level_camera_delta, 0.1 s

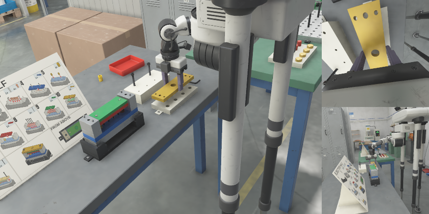R -16 633 1082, 0 100 0, 80 0 -61, 58. Base. Camera 698, -6 56 83, 99 10 0

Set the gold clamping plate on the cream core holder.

R499525499500500500490 B500500500
